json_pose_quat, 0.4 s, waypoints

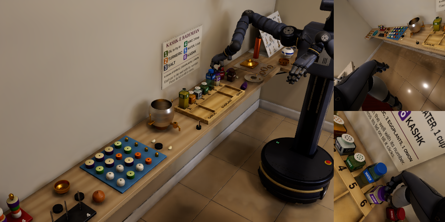R 305 -582 136, -18 -7 -98, 37 -93 0, 5, tips 16 38 123, 23 57 124, 6 58 124, -10 40 65, -21 39 59. L 545 15 367, 0 0 -100, -93 37 0, 96, tips 15 12 123, 21 -106 124, 4 -106 125, -13 -107 122, -28 -104 102. Base. Camera 2254 493 1192, -67 -52 -53, -61 79 1
{"right": {"position": [0.305, -0.582, 0.136], "rotation": [0.017, 0.978, 0.186, -0.094], "gripper": 0.005, "thumb": [0.016, 0.038, 0.123], "index": [0.023, 0.057, 0.124], "middle": [0.006, 0.058, 0.124], "ring": [-0.010, 0.040, 0.065], "little": [-0.021, 0.039, 0.059]}, "left": {"position": [0.545, 0.015, 0.367], "rotation": [0.000, 0.562, -0.827, -0.002], "gripper": 0.096, "thumb": [0.015, 0.012, 0.123], "index": [0.021, -0.106, 0.124], "middle": [0.004, -0.106, 0.125], "ring": [-0.013, -0.107, 0.122], "little": [-0.028, -0.104, 0.102]}, "base": [0.000, 0.000, 0.000]}

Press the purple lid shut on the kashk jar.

{"right": {"position": [0.305, -0.583, 0.126], "gripper": 0.012, "thumb": [0.015, 0.033, 0.124], "index": [0.024, 0.062, 0.125], "middle": [0.006, 0.061, 0.125], "ring": [-0.010, 0.040, 0.066], "little": [-0.021, 0.039, 0.060]}, "left": {"rotation": [0.000, 0.563, -0.827, -0.002]}}
